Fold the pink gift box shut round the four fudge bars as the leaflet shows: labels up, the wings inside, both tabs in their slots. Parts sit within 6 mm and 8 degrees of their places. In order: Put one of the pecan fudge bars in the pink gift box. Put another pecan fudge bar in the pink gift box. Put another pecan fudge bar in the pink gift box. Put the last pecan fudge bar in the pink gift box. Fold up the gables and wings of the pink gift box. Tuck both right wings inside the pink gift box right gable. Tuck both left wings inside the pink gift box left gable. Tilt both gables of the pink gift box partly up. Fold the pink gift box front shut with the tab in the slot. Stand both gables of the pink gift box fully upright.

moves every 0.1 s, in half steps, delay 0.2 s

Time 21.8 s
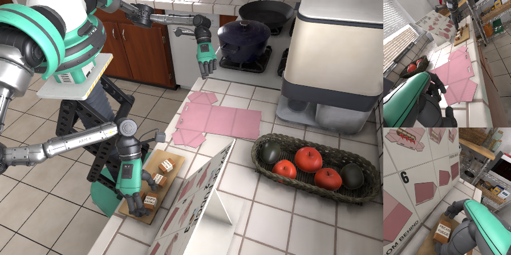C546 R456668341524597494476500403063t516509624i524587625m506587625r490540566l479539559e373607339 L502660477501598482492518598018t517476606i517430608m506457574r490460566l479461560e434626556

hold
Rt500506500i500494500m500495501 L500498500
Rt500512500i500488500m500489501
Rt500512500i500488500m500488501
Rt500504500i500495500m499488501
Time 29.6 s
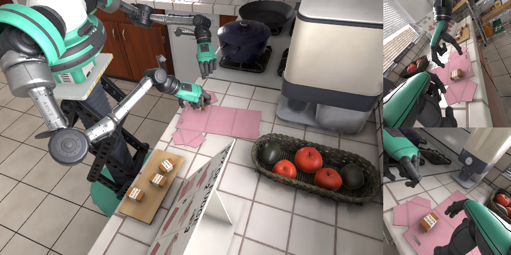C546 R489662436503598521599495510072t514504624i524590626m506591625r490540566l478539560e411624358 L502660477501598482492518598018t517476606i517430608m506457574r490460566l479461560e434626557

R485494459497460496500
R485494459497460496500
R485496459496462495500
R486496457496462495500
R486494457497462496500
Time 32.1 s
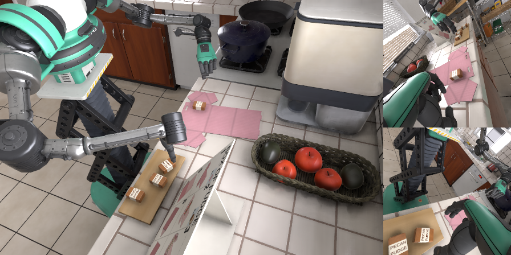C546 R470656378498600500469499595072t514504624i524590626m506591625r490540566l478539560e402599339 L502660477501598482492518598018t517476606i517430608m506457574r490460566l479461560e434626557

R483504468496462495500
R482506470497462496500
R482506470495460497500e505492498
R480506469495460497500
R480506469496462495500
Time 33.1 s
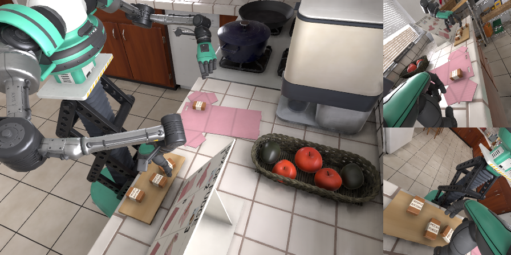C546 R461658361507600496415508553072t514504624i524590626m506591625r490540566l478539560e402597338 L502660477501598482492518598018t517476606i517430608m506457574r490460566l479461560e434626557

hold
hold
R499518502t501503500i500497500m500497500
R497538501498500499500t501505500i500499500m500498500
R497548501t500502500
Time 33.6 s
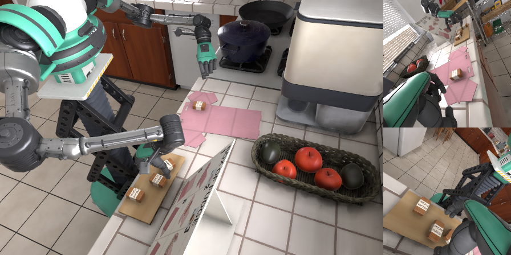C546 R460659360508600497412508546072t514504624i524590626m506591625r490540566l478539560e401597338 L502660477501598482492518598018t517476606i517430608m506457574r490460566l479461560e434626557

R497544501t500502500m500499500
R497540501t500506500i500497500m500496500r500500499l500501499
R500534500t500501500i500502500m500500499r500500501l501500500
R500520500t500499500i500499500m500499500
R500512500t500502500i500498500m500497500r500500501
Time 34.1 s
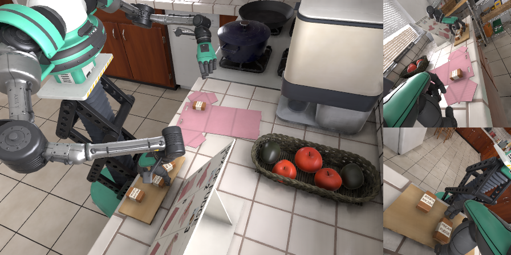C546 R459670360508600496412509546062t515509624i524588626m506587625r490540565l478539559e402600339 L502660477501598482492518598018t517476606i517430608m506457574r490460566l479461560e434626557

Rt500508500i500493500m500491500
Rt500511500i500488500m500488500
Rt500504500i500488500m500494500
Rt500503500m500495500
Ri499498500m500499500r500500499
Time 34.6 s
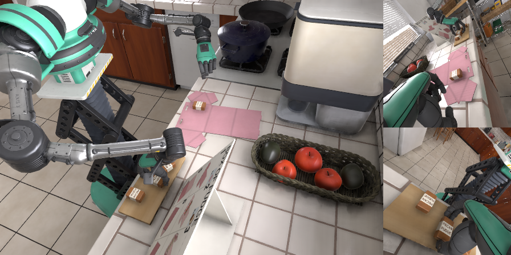C546 R459671360506600496412507546051t515516625i524585625m506578625r490540567l479539560e403601339 L501660478501598482492518598018t517476606i517430608m506457574r490460566l479461560e434626557

Rt500509499i499498500m500497499r500500497l500500498
Rt501513498i499496500m500495499l500500497
Ri499494500m500494498r500500497l501500497
Rt500511498i499492500m500491498r500500497l501500497
Ri499491500m500490498r500500497
Rr500500497l500500497
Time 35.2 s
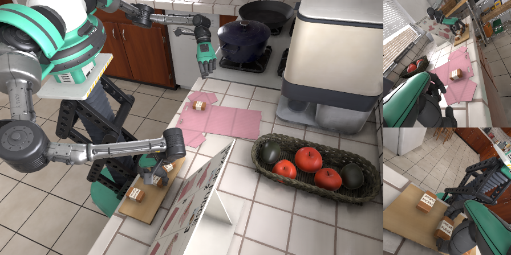C546 R459671360506600496412507546048t516518624i524585625m506579625r490540564l479539557e403601339 L501660477501598482492518598018t517476606i517430608m506457574r490460566l479461560e434626557

Rr500500497
R504506497
R504480497r500501497l500501498
R504450500499502497500
R502432514499508497500t499512498i500498500
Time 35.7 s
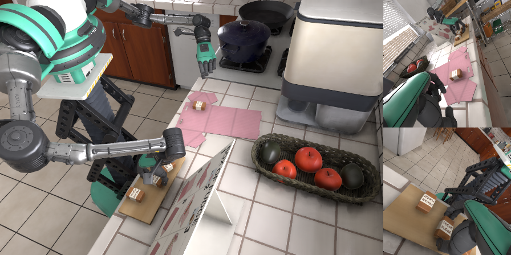C546 R459671360506600496412507546047t516518624i524582625m506579625r491540559l479539554e402601339 L501660477501598482492518598018t517476606i517430608m506457574r490460566l479461560e434626557

R499438533500518500500
R498458548500528500500i500499500r499501499l500501499
R498478555502536501500e496488495
R500490561502540501500e495494497
R499492563502540501500
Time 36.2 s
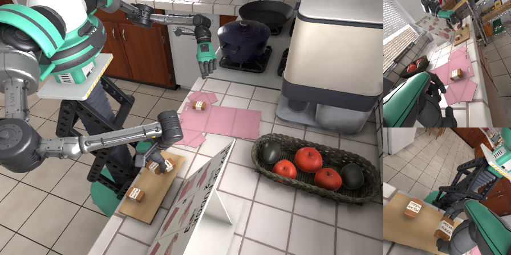C546 R459658366507600494418509556046t515518624i524580625m506578625r490541557l479540552e400597337 L501660477501598482492518598018t517476606i517430608m506457574r490460566l479461560e434626557

R498492564502540501500r500502499l500501500
R498492564500540500500
R501492564502540501500
R504492561502540501500
R510492555502540501500
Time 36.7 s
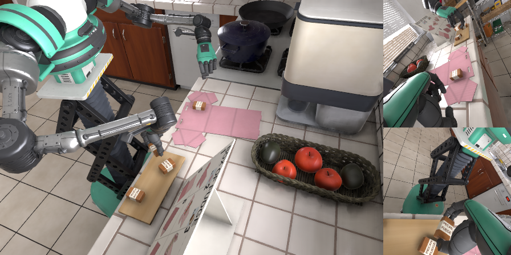C546 R459656382504600492442509581046t515518624i524580625m506578625r490543556l478542551e399597337 L502660477501598482492518598018t517476606i517430608m506457574r490460566l479461560e434626557

R515492549502540501500
R521494542502540501500
R524494537500540500500
R526494529500540500500
R525492522503540499500
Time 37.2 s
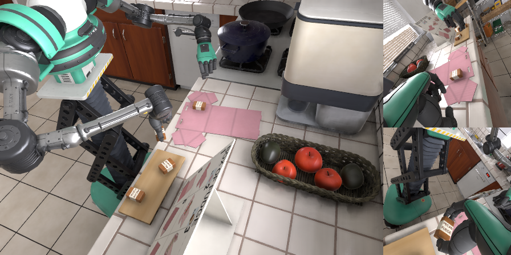C546 R462654395500600491475509596046t515518624i524580625m506578625r490543556l478542551e399598337 L502660477501598482492518598018t517476606i517430608m506457574r490460566l479461560e434626557

R527494518503540499500
R528494515503540499500
R533494515501538498500t498512499
R535494511500538500500e509496500
R537494510500540500500
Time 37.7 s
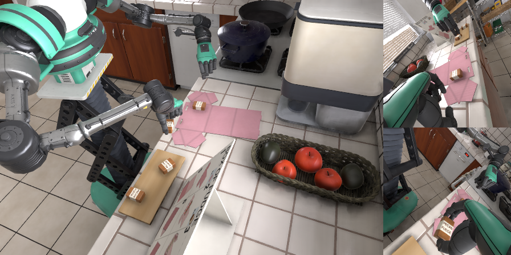C546 R468653401496600492511508599046t515518624i524580625m506578625r490543556l478542551e400599338 L502660477501598482492518598018t517476606i517430608m506457574r490460566l479461560e434626557

R540494510503540499500
R538494509503540499500
R538496509501540498500t501512498m499490498
R535496511500540500500
R531496514502538501500
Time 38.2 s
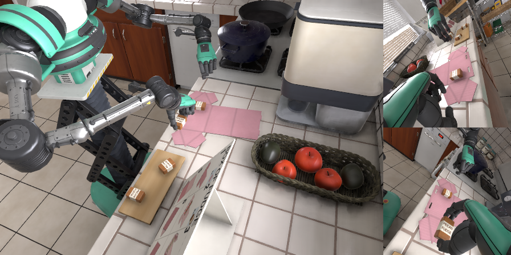C546 R478652404494600494545508589046t514518625i524580625m506578626r490543556l478542551e403599339 L502660477501598482492518598018t517476606i517430608m506457574r490460566l479461560e434626557

R527498516500538500500
R527500518501540498500
R525502522501540498500
R521502524500540500500
R520504531499540502500
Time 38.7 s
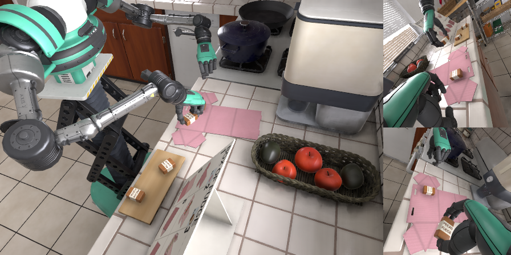C546 R486651408492600497573508568046t515518625i524580625m506579626r490543556l478542551e407602341 L502660477501598482492518598018t517476606i517430608m506457574r490460566l479461560e434626557

R520504535500540500500
R516508540500540500500
R509510543498538499500
R505510547497538501500
R501510550499540502500
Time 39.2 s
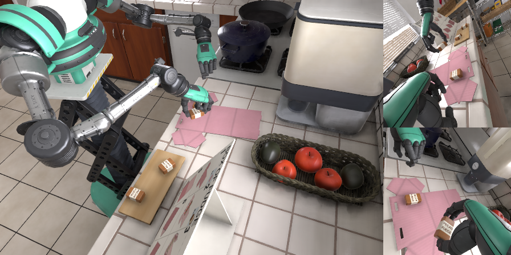C546 R492653416491600500592508537046t515518625i524580625m506579626r490543556l478542551e414607347 L502660477501598482492518598018t517476606i517430608m506457574r490460566l479461560e434626557

R500512547499540502500
R498516546497540501500
R498516542498540499500e532522546
R498516539498540499500
R498518535497536501500
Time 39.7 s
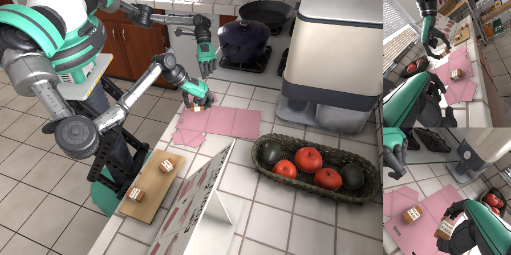C546 R492656428491600501600509502046t515518625i524580625m506579626r490543556l478542551e422615358 L502660477501598482492518598018t517476606i517430608m506457574r490460566l479461560e434626557

R497524537499530502500t499511498i501498500m500490497
R499536533500518500500
R500544527
R499532515
R500512504
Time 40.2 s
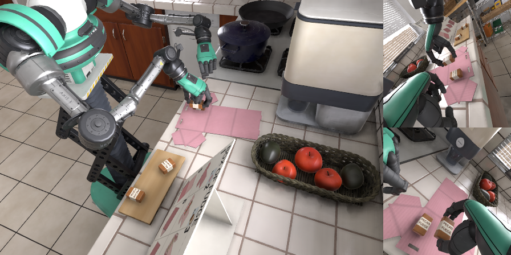C546 R492662438492600503596509474046t515518625i524580626m506578625r490543556l478542551e428621369 L502660477501598482492518598018t517476606i517430608m506457574r490460566l479461560e434626557

hold
hold
R499514497500498500500
R499530497
R499536497500498500500
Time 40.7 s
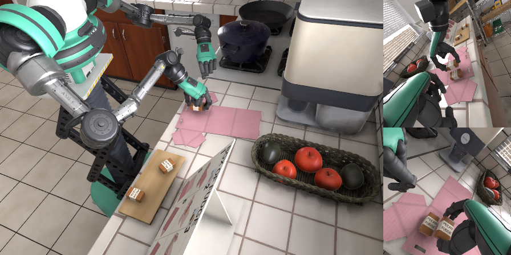C546 R492666439492600502596509474046t514518624i525580626m506578625r490543556l478542551e428622371 L502660477501598482492518598018t517476606i517430608m506457574r490460566l479461560e434626557

R501528498t500509499m500493499
R500514500t500503500i500499500m500497500
R500504500t500499500i500501500m500501500
Rt500499500i500502500m500501500
Rt500498500i500503500m500502500
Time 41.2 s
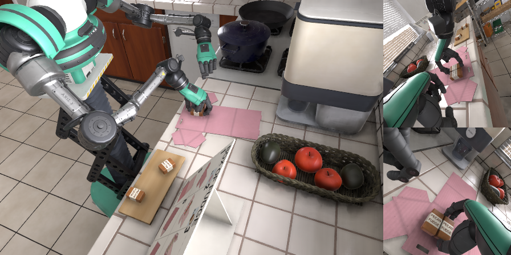C546 R492673439492600502596509475047t514517625i525580626m506579626r490543556l478542551e426624371 L502660477501598482492518598018t517476606i517430608m506457574r490460566l479461560e434626557

Rt500498500i500503500m500502500
Rt500493500i500505500m500506500r500499501l500499501
Rt500491500i500506500m500507500r500499502l500500503
Ri499504500r500498506l500499503
Rt501496500m501504500r500499504l501498506
Rr500497504
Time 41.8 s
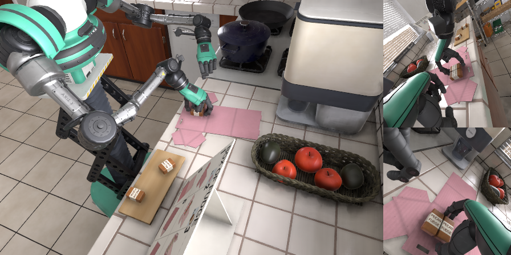C546 R492673439492600502596509475062t514509625i525587626m506585626r490542557l478541553e426624371 L502660477501598482492518598018t517476606i517430608m506457574r490460566l479461560e434626557

Rr500499505l500500503
Rl500500502
hold
hold
R500470500r500500501l501500501
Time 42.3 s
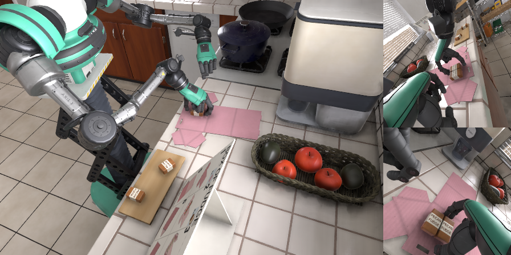C546 R492673439492600502596509475066t515506625i524587626m506588625r490540565l478540558e426624371 L502660477501598482492518598018t517476606i517430608m506457574r490460566l479461560e434626557

R500436504t500497500i500503500m500504500e518478496
R505410516501494503500m500503500
R509402530503488506500m500502500
R512398542505484507500
R512396547505482507500
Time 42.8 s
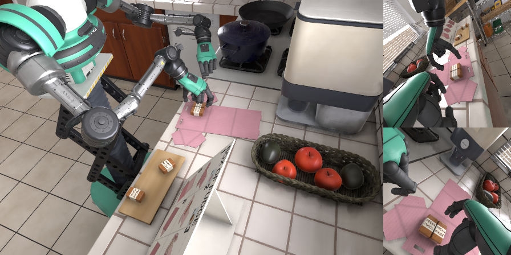C546 R492660441491600503597510478071t515504625i524590626m507591625r490540566l479539559e429621371 L502660477501598482492518598018t517476606i517430608m506457574r490460566l479461560e434626557

R514396548505482507500
R513396545505482507500e549454536
R508394540507480508500
R502394526507478508500
R488406489511478501500
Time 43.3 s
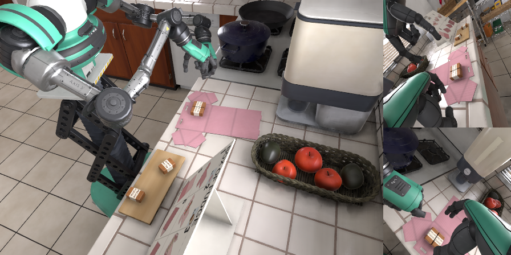C546 R495633453484598505598517493072t515504625i524590626m507591625r490540566l479539559e441612380 L502660477501598482492518598018t517476606i517430608m506457574r490460566l479461560e434626557

R470422449514478494500
R457450414516480490500
R451472398514482489500
R451484391513484489500
R450488393512486490500
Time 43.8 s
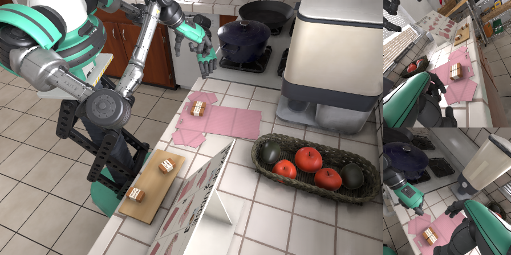C546 R489614444484598513598514514072t515504625i524590626m507591625r490540566l479539559e440607373 L502660477501598482492518598018t517476606i517430608m506457574r490460566l479461560e434626557

R449490395512486490500
R450490393513486489500
R451488391513486489500
R451490391512486490500e351456427
R458500406511488492500e359438443
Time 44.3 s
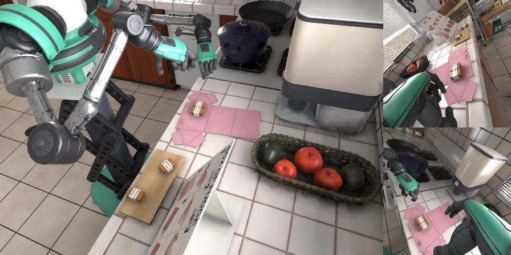C546 R477610417492597522596501528072t515504625i524590626m507591625r490540566l479539559e413609348 L502660477501598482492518598018t517476606i517430608m506457574r490460566l479461560e434626557

R469508425509488491500e383458469
R474512437506488492500e420516502
R475534435499488493500e441562526
R479562428489484494500
R487588435481482497500
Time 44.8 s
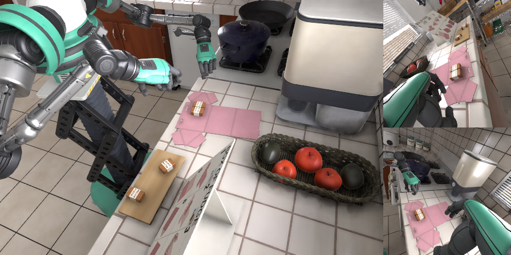C546 R468611396497595530592490539072t515504625i524590626m507591625r490540566l479539559e382603337 L501660477501598482492518598018t517476606i517430608m506457574r490460566l479461560e434626557

R493600449479482498500
R499606459479484498500
R501608464479484496500
R501608464478484495500
R501606464478484495500
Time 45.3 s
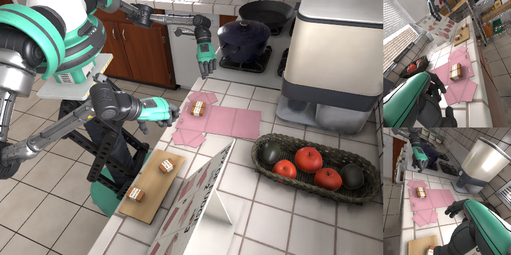C546 R466634382497599516584494554072t515504625i524590626m507591625r490540566l479539559e371615343 L501660477501598482492518598018t517476606i517430608m506457574r490460566l479461560e434626557

R500590469481486497500
R499570477486490497500
R498542486492494498500
hold
hold
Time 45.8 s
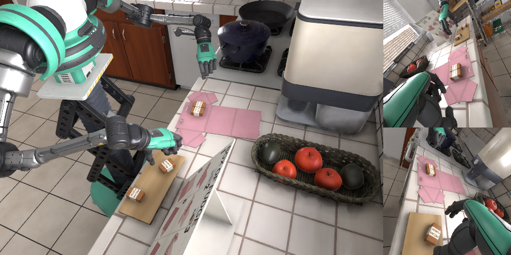C546 R466657374500600501576500564072t515504625i524590626m507591625r490540566l479539559e368618346 L502660477501598482492518598018t517476606i517430608m506457574r490460566l479461560e434626557

hold
hold
hold
R501520503t500502500i500497500m500496500
R500540504i500499500m500498500
R501550503t500507500i500497500m500496499r500501498l500500498
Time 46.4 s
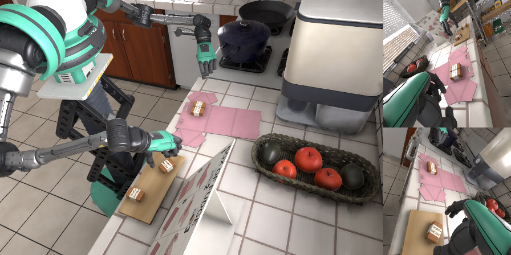C546 R466658373500600500576500565072t515504625i524590626m507591625r490540566l479539559e367618346 L502660477501598482492518598018t517476606i517430608m506457574r490460566l479461560e434626557

R501546503t500502500m500499500r500501500l500499500
R501542503t500503500i500498500m500497500
R500536500t500498500m500500501r500500501l500500501
R500522500
Rm500501500
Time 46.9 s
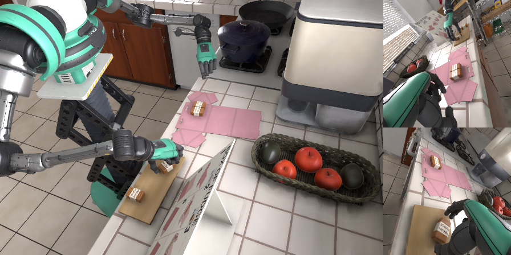C546 R466669374500600500576500565064t515508625i524587626m507587625r490541566l479539559e367621348 L502660477501598482492518598018t517476606i517430608m506457574r490460566l479461560e434626557

hold
Rt500501500i500498500m500497500
Rt500507500i500492500m500491500
Rt500511500i500489500m500488500
Ri500490500m500495500
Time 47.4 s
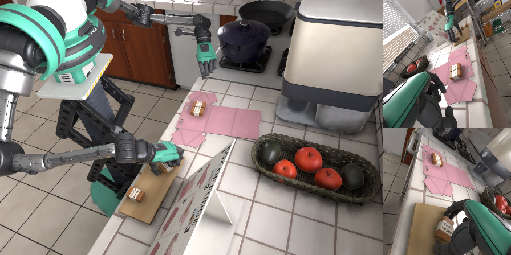C546 R467671374500600500576500565063t515507625i524586626m507586626r490541566l479539559e367622349 L502660477501598482492518598018t517476606i517430608m506457574r490460566l479461560e434626557

Rt500511500i500495500m500495500
Rt500502499m500497499
Rt500507499i500497499m500494498r500500498l500500498
Rt501511499i499494499m500493498r500500497l501500497
Rt501513499m500495499
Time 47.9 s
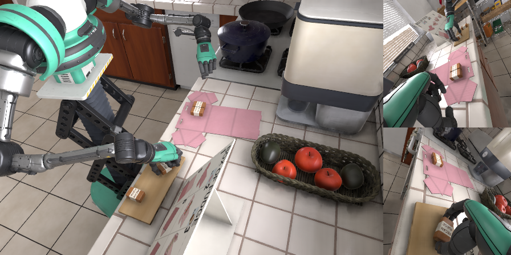C546 R466671374499600500576501565048t515512624i524576626m507575625r490541566l479539559e367622349 L501660477501598482492518598018t517476606i517430608m506457574r490460566l479461560e434626557

Rt501515498i500494499m500494499r500500497l501501497
Rr500500497
Rl500500498
Rm499494499r500500497l500500498
R499498502l500500498
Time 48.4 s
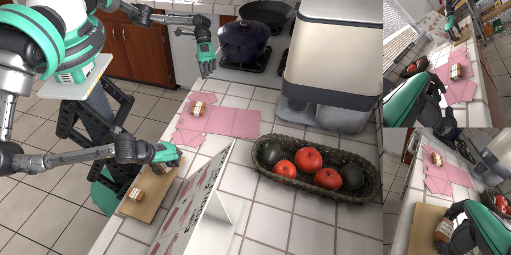C546 R466672374500600500576500565046t515513624i524573625m507573625r490541561l479540555e367622349 L501660477501598482492518598018t517476606i517430608m506457574r490460566l479461560e434626557

R499474502
R501448503501502498500t500515499r500501497l500501498
R507432513501506498500
R511436531500512500500
R520454549500522500500
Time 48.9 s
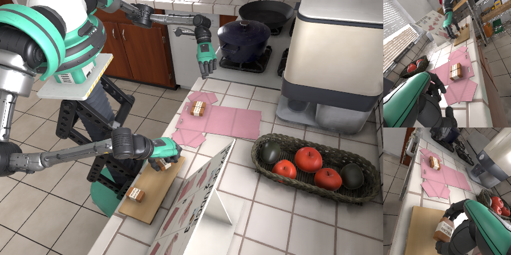C546 R467665374500600500577500564045t515513624i524574625m506574625r490541558l479541552e367620348 L502660477501598482492518598018t517476606i517430608m506457574r490460566l479461560e434626557

R525476565502532501500t501514498i499493499m500493498r499501499l500501499
R531488575502536501500
R531494579500536500500
R532496577500536500500
R529498574500536500500
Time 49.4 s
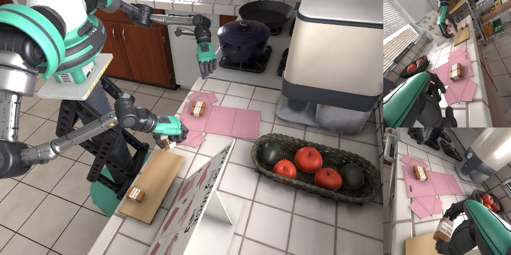C546 R472657389500600500590500543045t515513624i524574625m506574625r490542556l478542551e373622348 L502660477501598482492518598018t517476606i517430608m506457574r490460566l479461560e434626557

R529498574501536498500
R529500574501536498500
R529502574500536500500
R531504575500536500500
R530506576500536500500
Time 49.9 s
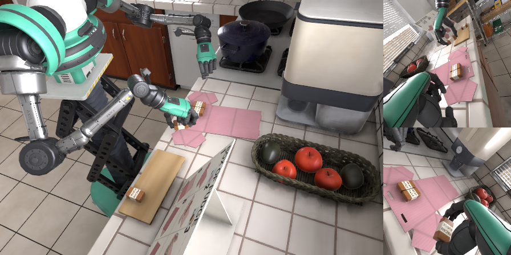C546 R480657408500600500599500512045t515513624i524574625m506574625r490542556l478542551e386635361 L502660477501598482492518598018t517476606i517430608m506457574r490460566l479461560e434626557

R530508576500536500500
R527514570500536500500
R522524557500532500500
R514538539500520500500
R507544522
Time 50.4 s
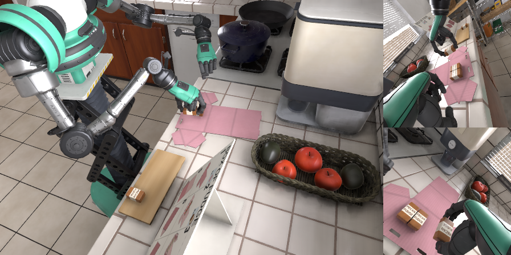C546 R488659427500600500598500479045t515513624i524574625m506574625r490542556l478542551e401644381 L502660477501598482492518598018t517476606i517430608m506457574r490460566l479461560e434626557

R503530508
R502512501
hold
hold
R503514499500498500500
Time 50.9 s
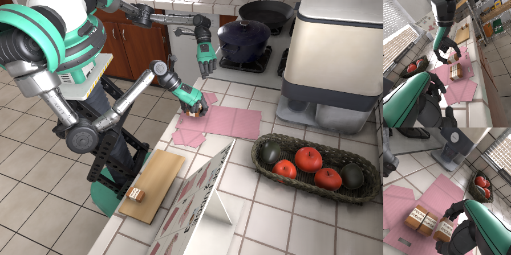C546 R489666431500600500596500473045t515513624i524574625m506574625r490542556l478542551e402645387 L502660477501598482492518598018t517476606i517430608m506457574r490460566l479461560e434626557

R505528498500496500500
R504534497
R501528498t501510499i499495499m500495499r500501500
R500516500t500504500i500498500m500498500
R500504500t500499500i500501500m500501500r500499500
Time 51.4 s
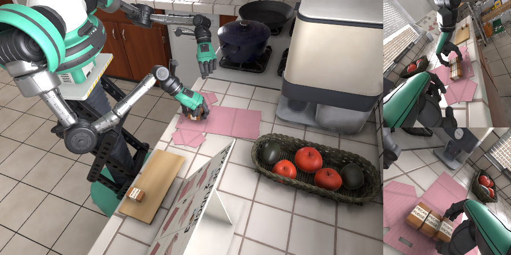C546 R490672430500600500597500475045t515513624i524574625m506574625r490542556l478542551e401645387 L502660477501598482492518598018t517476606i517430608m506457574r490460566l479461560e434626557

Rt500499500m500501500r500499500
Rt500498500i500502500m500502500
Rt500498500i500503500m500503500
Rt500495500i500507500m500507500r500500501l500499501
Rt500493500i500511500m500511500r500498503
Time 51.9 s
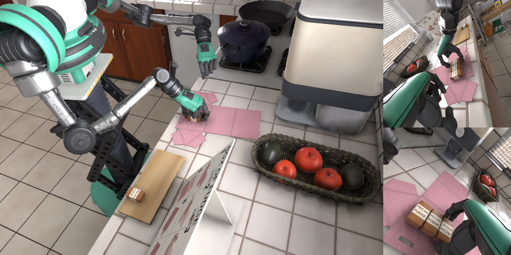C546 R490673430500600500597500475050t515511624i524576625m507576626r490542556l478542551e400646387 L502660477501598482492518598018t517476606i517430608m506457574r490460566l479461560e434626557

Rt500496500r500499506l501498505
Rt500499500l501499504
Rr500500503l501499506
Rt500501500r500500502
Rr500500502l500499504
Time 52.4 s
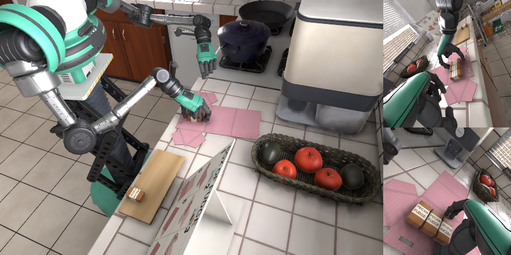C546 R490673430500600500597500475066t515506624i524587625m507587626r490541562l479540555e400646387 L502660477501598482492518598018t517476606i517430608m506457574r490460566l479461560e434626557

Rr500500502l500500502
Rr500500502l500500501
R500494500r500500502
R498470499
R497444492t500498500i500503500m500503500
R490438463497502501500t500497500
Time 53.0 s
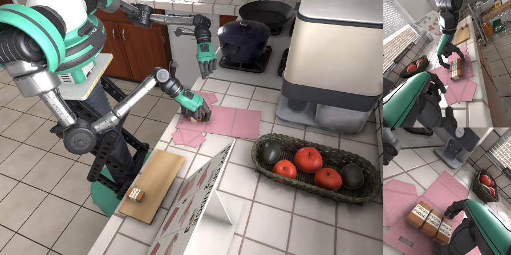C546 R490672430500600500597500475066t515506624i524587625m507587626r490540565l478539559e400646387 L502660477501598482492518598018t517476606i517430608m506457574r490460566l479461560e434626557

R482450430494504503500
R474466407493506505500
R470478397492506507500e470484440
R467486395492506507500
R464490396492506507500
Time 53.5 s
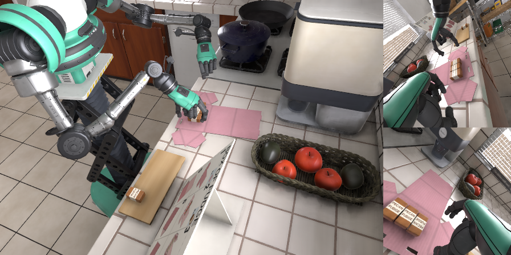C546 R486660416498600497596501472071t515504624i524590625m507590626r490540566l478539559e399644381 L502660477501598482492518598018t517476606i517430608m506457574r490460566l479461560e434626557

R460494398492506507500
R459498397493506505500
R456500398493504505500
R456500398492504507500
R450500400492504507500
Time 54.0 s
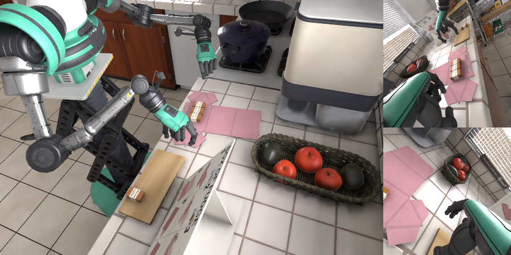C546 R476658388493599490594504467071t515504624i524590625m507590626r490540566l478539559e387638366 L502660477501598482492518598018t517476606i517430608m506457574r490460566l479461560e434626557

R444500403492506507500
R436500411493506505500
R429500416493506505500
R422500421493506505500
R418500428495506506500
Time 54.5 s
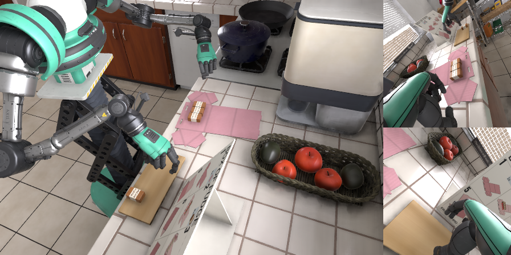C546 R462658364487598485593507463071t515504624i524590625m507590626r490540566l478539559e369629355 L502660477501598482492518598018t517476606i517430608m506457574r490460566l479461560e434626557

R428500443495504504500
R443502457495504504500
R469500477
R488500492
hold
